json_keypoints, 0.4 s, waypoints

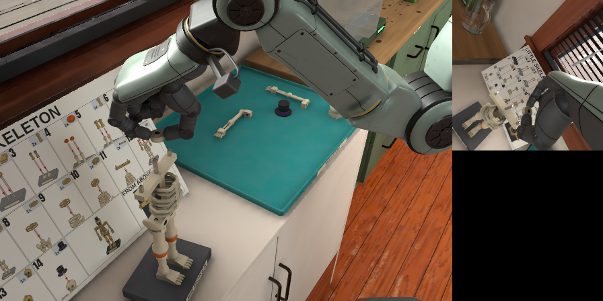R 517 303 289, 8 -16 -98, 91 41 1, 7, tips 22 37 128, 24 73 131, 8 54 75, -13 51 68. Camera 165 718 694, 38 -68 -63, -87 -49 0
{"arm": {"points": [507.9, 321.4, 407.1, 504.5, 297.1, 288.8, 529.6, 308.3, 289.0], "thumb": [22.3, 36.6, 128.3], "index": [24.2, 72.7, 130.8], "middle": [7.9, 53.8, 75.4], "ring": [-13.5, 51.3, 67.5]}}

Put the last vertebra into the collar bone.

{"arm": {"points": [502.6, 329.2, 406.1, 503.6, 307.0, 287.7, 521.9, 315.2, 288.0], "thumb": [22.4, 39.6, 126.9], "index": [24.9, 68.2, 129.1], "middle": [7.9, 53.0, 76.0], "ring": [-13.4, 50.5, 68.1]}}
